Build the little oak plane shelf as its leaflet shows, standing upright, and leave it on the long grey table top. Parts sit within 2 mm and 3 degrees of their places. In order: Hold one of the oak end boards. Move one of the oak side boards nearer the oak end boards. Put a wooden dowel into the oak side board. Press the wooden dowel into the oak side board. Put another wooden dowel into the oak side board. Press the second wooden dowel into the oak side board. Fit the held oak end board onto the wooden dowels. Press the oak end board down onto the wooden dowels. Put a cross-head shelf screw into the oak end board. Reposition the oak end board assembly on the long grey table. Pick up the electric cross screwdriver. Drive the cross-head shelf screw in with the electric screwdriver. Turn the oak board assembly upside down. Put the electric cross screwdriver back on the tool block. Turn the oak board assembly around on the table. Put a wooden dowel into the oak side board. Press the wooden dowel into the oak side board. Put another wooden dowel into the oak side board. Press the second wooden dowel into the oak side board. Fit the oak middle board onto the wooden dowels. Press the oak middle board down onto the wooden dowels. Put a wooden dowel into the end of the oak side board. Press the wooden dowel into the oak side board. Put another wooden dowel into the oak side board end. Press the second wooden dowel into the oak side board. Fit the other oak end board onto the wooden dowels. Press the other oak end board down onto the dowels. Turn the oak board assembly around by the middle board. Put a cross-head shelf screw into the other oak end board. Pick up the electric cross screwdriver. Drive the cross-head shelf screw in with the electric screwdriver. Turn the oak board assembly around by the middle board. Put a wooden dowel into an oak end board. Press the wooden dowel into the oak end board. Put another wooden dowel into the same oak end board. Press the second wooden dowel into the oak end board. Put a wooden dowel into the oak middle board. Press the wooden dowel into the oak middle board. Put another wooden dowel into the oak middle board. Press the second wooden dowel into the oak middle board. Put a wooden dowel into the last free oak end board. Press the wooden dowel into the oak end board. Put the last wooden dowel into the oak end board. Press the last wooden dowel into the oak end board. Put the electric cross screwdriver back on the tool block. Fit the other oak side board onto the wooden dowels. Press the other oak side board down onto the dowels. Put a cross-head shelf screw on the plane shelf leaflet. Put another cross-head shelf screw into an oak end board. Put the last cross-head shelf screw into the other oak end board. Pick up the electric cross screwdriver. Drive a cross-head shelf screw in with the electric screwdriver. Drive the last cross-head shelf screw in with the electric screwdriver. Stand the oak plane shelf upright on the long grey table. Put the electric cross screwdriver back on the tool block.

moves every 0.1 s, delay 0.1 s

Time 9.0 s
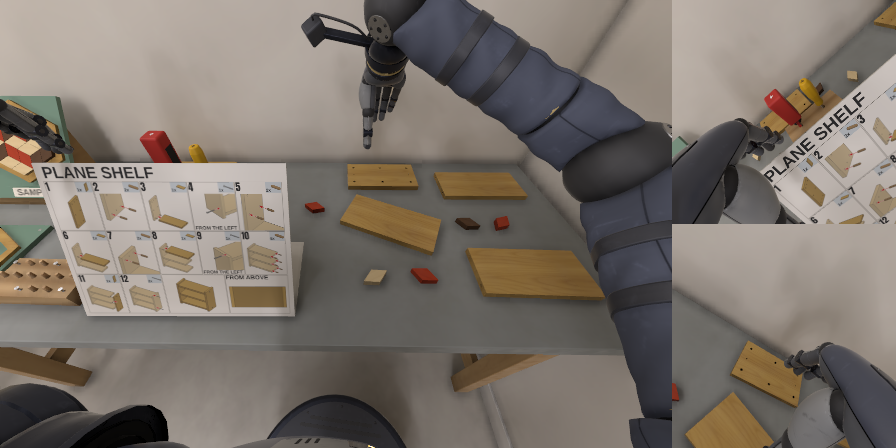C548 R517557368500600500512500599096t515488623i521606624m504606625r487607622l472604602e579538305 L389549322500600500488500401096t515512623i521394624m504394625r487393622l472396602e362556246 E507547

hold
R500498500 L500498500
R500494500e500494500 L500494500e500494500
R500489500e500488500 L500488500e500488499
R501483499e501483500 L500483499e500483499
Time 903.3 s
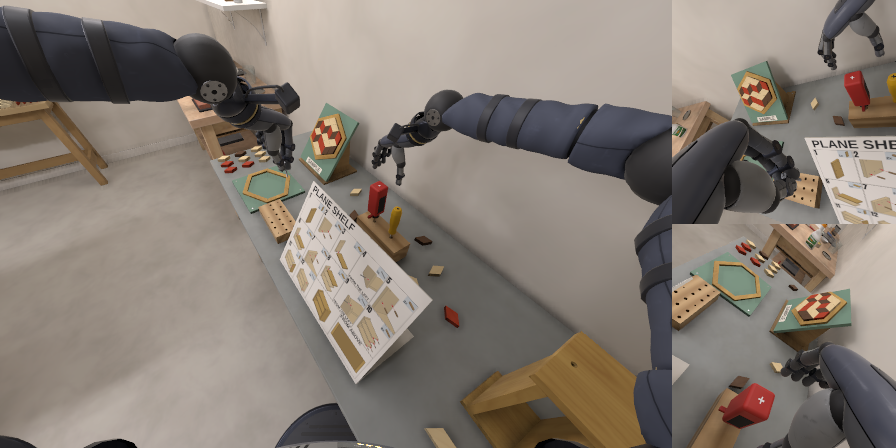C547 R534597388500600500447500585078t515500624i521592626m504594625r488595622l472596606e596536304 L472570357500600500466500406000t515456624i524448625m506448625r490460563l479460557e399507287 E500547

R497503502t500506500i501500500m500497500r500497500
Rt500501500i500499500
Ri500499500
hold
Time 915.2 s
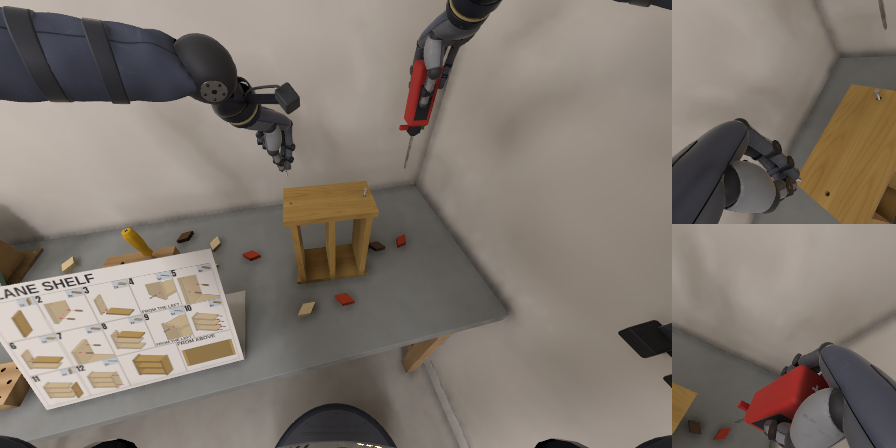C547 R541541372500600500496500600035t515524623i521573626m505574626r488564621l472568609e595504288 L472570357500600500466500406000t515456624i524448625m506448625r490460563l479460557e399508288 E500547

hold
hold
L500513495
Rr501502500 L500527491
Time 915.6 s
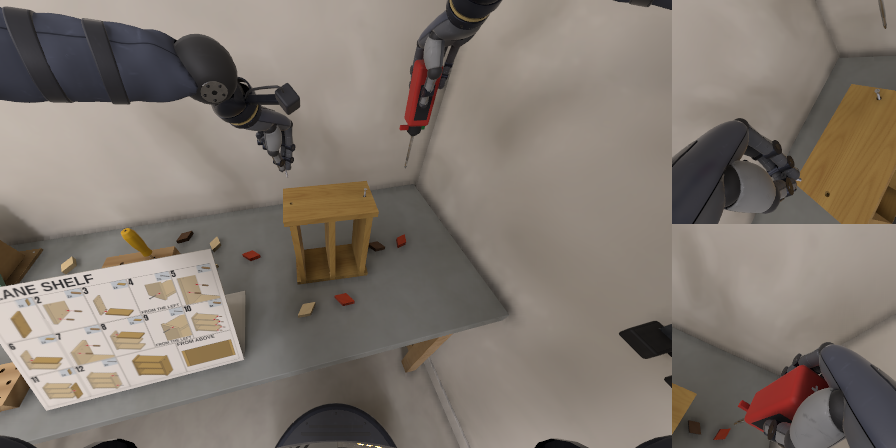C547 R541542372500600500496500600035t516524624i521573626m503574626r488564621l472568609e596504288 L472570357500600500466500406000t515456624i524448625m506448625r490460563l479460557e399508287 E500547

L500532493
L499529496e495517508
Rr501499500 L500518498e494515506
hold
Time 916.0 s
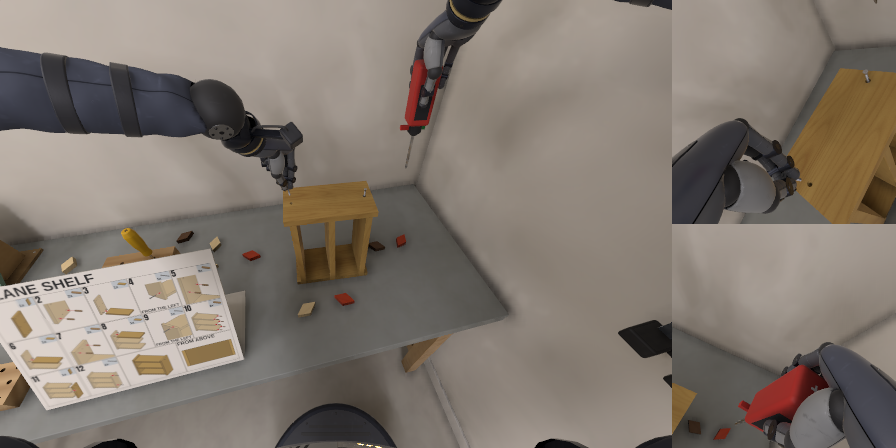C547 R541542372500600500496500600035t516524624i521573626m503574625r488564621l472568609e595504288 L472583355500600500466500406000t515456624i524448625m506449625r490460563l479460557e397513290 E500547

hold
Rt506553470r501502501
hold
Rm502477490r501503501
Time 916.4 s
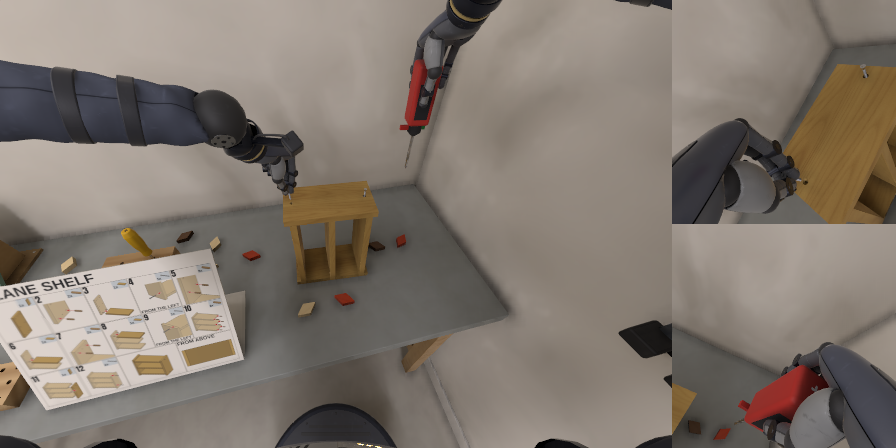C547 R541541372500600500496500600035t516524624i521573626m503574625r488563621l472568609e596504288 L472584355500600500466500406000t515456624i524448625m506449625r490460563l479460557e397514291 E500547

Rr501504501 L499502500
L499505500
Rr501502500 L500505499
Rr501500500
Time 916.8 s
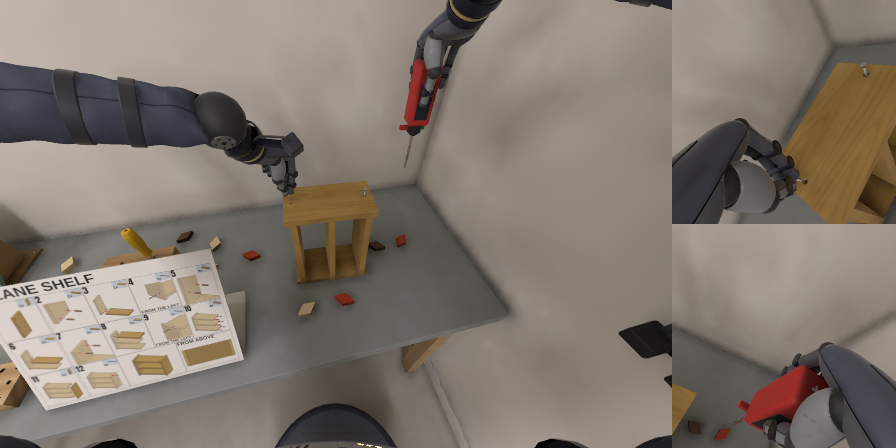C547 R541542372500600500496500600035t516524624i521573626m505574625r488565622l472568609e596504288 L472585355500600500466500406000t515456624i524448625m506449625r490460563l479460557e397515291 E500547

hold
Rr501499500 L500500500
Rr500501500
hold
L500500499
Ri499462483r501499500 L500501499
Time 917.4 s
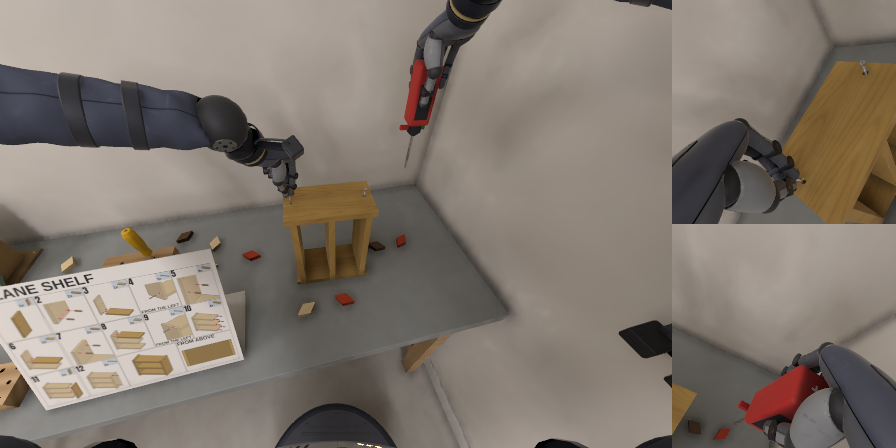C547 R541542372500600500496500600035t516524624i521573626m505574625r488564621l472568609e596504288 L472586355500600500466500406000t515456624i524448625m506449625r490460563l479460557e397515291 E500547

L500503499
L500505499
Ri500462484r501503501 L500505499
L501504500
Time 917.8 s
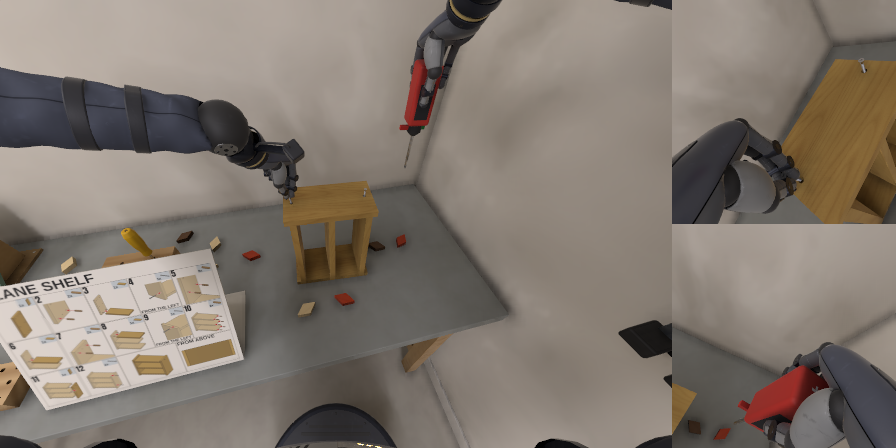C547 R541542372500600500496500600035t516523624i520573626m505574625r488564621l472568609e596504288 L472588355500600500466500406000t515456624i524448625m506449625r490460563l479460557e397515291 E500547

hold
L501501500
L501501500
L500501500
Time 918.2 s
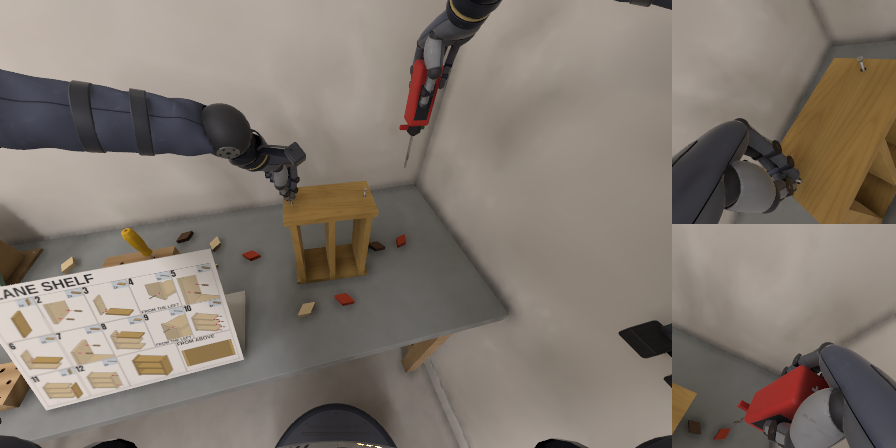C547 R541542372500600500496500600035t516523624i521573626m505574625r488564622l472568609e596504288 L472589355500600500466500406000t515456624i524448625m506449625r490460563l479460557e397516292 E500547

hold
hold
L500500499
hold
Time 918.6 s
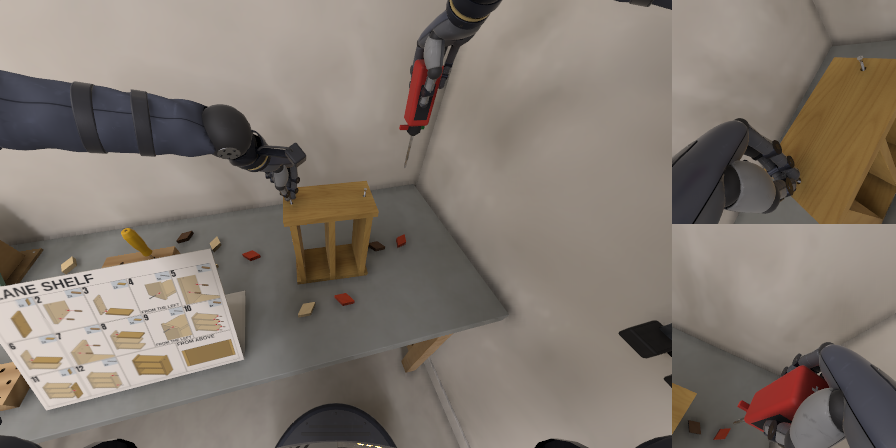C547 R541542372500600500496500600035t516523624i521573626m505574625r488564622l472568609e596504288 L472589355500600500466500406000t515456624i524448625m506449625r490460563l479460557e397516292 E500547

L500501499
L500505499
L500505499
L500503500
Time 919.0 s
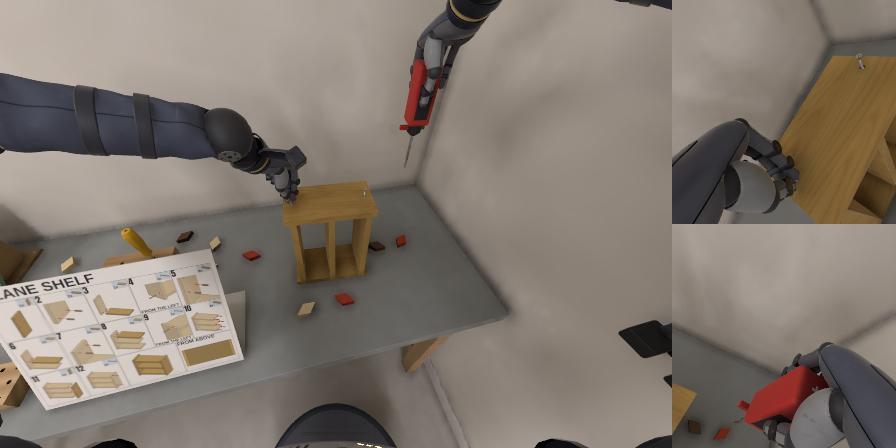C547 R541542372500600500496500600035t516523624i521573626m505574625r488564622l472568609e595504288 L472591355500600500466500406000t515456624i524448625m506449625r490460563l479460557e397517293 E500547

hold
hold
L500499499
hold
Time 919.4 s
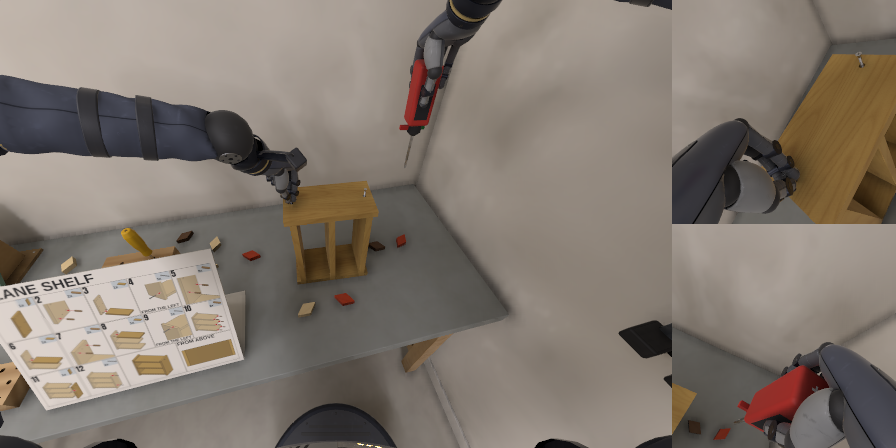C547 R541542372500600500496500600035t516523624i521573626m505574625r488564622l472568609e596504288 L472591355500600500466500406000t515456624i524448625m506449625r490460563l479460557e398517293 E500547

hold
L500499498
hold
hold
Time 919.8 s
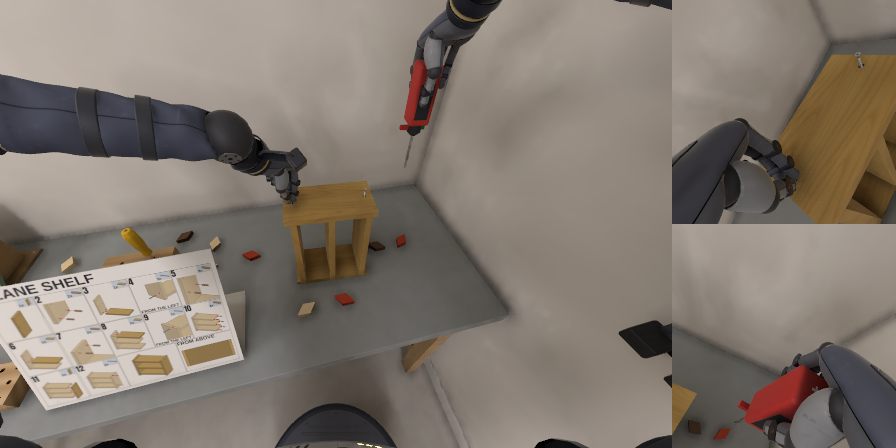C547 R541542372500600500496500600035t516523624i521573626m505574625r488564622l472568609e596504288 L472591355500600500466500406000t514456624i524447625m506449625r490460563l479460557e397517293 E500547

hold
Lt501499500i500501500
Lt501505501i500496500m500496500r500500501l500500501
Lt501510501i500492500m500491501r500500502l500500502
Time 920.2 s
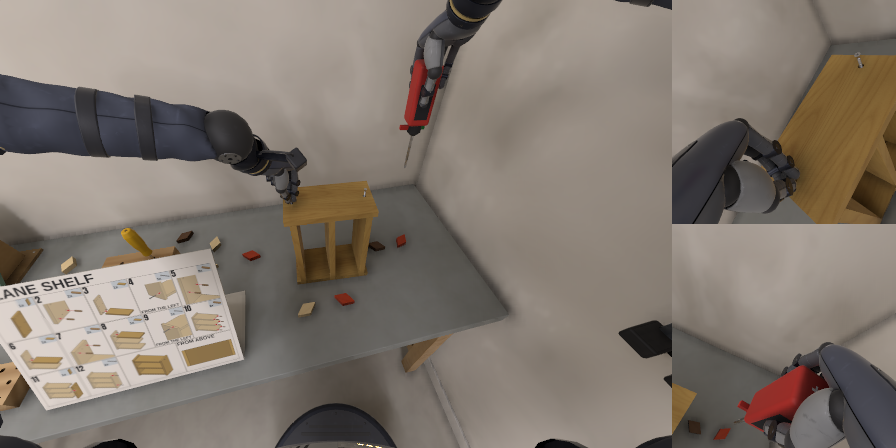C547 R541542372500600500496500600035t516523624i521573626m505574625r488564622l472568609e596504288 L472591355500600500466500406000t515456624i524447626m506449625r490460563l479460557e397517293 E500547

Lt500512501i501491500m500490501
Lt500508500i500493500m500492500r500500502
Li500497500l500500501
Lm500499500
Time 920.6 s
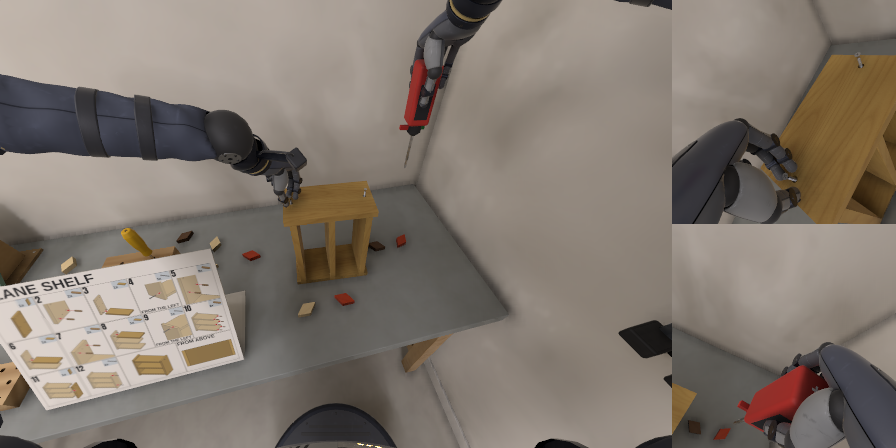C547 R541542372500600500496500600035t516523624i521573626m505574625r488564622l472568609e596504288 L472591355500600500466500406015t515468625i524438625m506438625r490460565l479460559e397517293 E500547

hold
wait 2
L500490499
L500480499
L500476500e500489493
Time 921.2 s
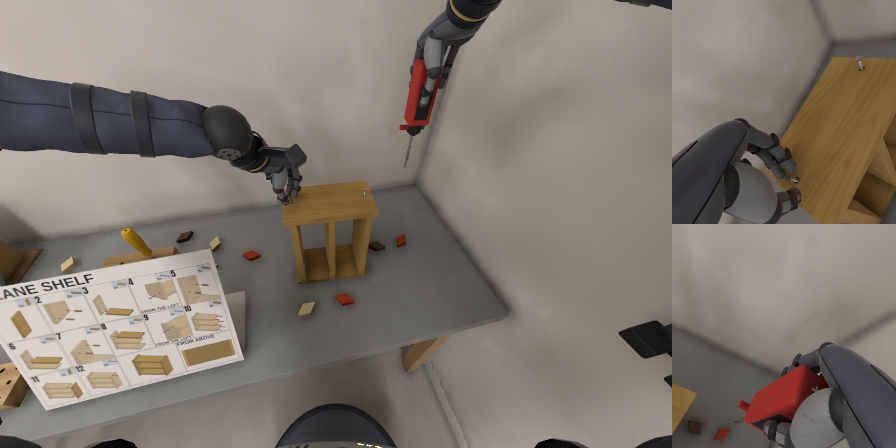C547 R541542372500600500496500600035t516523624i521573626m505574625r488564622l472568609e596504288 L472588354500600500466500406015t515468624i524437625m506438625r490460566l478460559e397516292 E500547

L500479499
L500488499
hold
hold
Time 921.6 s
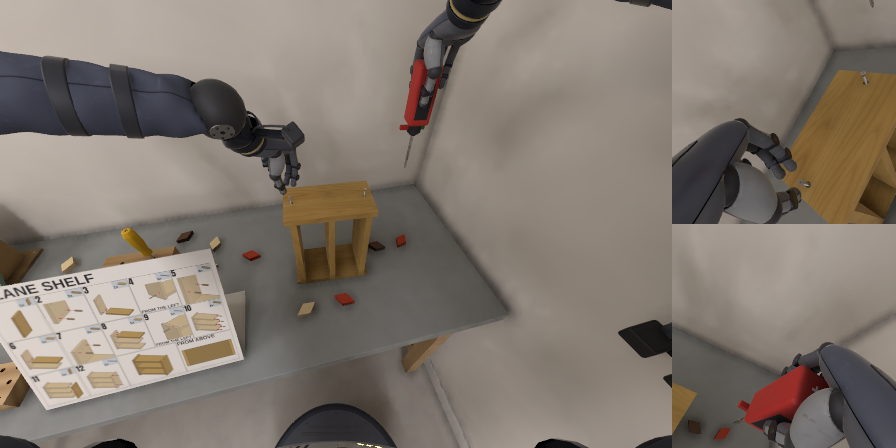C547 R541541372500600500496500600035t516523624i521573626m505574625r488564622l472568609e595504288 L472581355500600500466500406015t515468624i524437625m506438625r490460566l478460559e397513290 E500547

hold
hold
L500499499t500502500i500498500
Lt499511502i500488503m500493502r500501505l501501501
Rt507553471r501502500 Lt499526502i499473502m500479503r499499526l502503514
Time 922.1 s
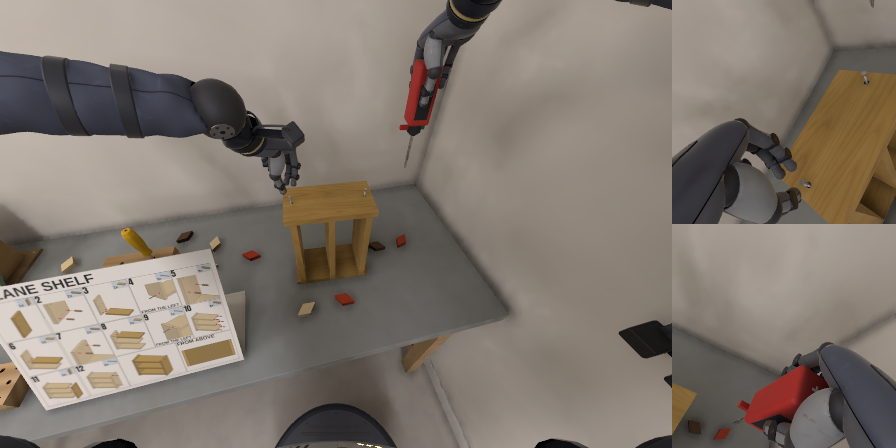C547 R541541372500600500496500600035t516523624i521573626m505574625r488564622l472568609e596504288 L472581355500600500466500406016t515469624i524437625m506438625r490460566l478460559e397513290 E500547

Lt500536500i498464499m499468502r497474550l499491538
Rr501501500 Lt501532497i497470496m498469499r496445549l493459546
Rr501498500 Lm498476497r498437526l492436526
Lr500464505l492448504
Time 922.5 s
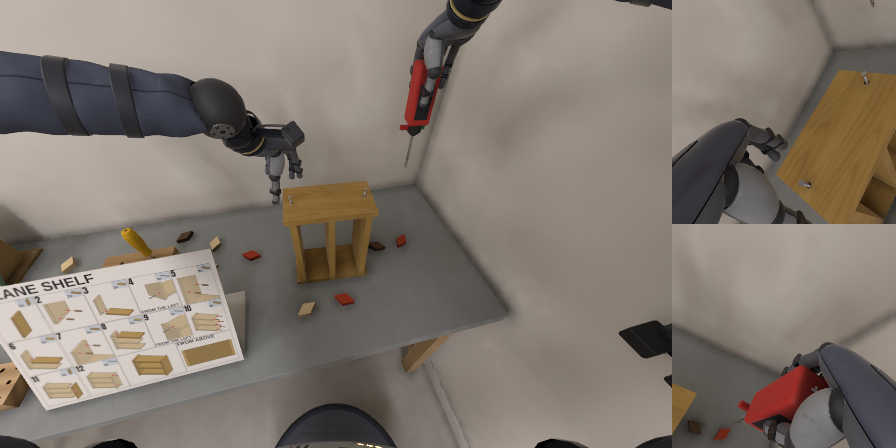C547 R541542372500600500496500600035t516523624i521573626m505574625r488564621l472568609e596504288 L472581355500600500466500406086t515504625i522400626m505406628r487436617l477450600e397513290 E500547

Rt506553471i499462483r501501500 Lt500503499r501482498l499474494
Rr500505501 Ll501492496
Lr500495499l502497498e497507502
Rr501500500 Ll500498499e491519505
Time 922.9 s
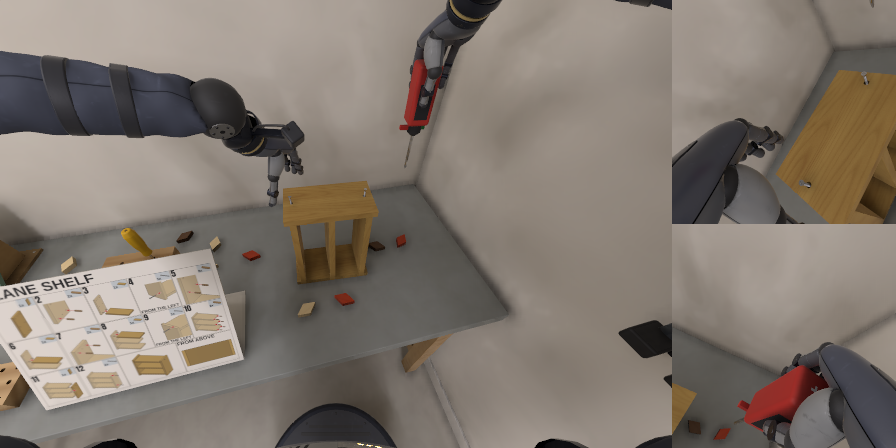C547 R541541372500600500496500600035t516523624i521573626m505574625r488564621l472568609e596504288 L472581355500600500466500406096t515512623i521394624m504393626r488394622l472398603e397513290 E500547

Rr501498499 L500500500e489529508
Le490532509
Le491532508
Le493531507
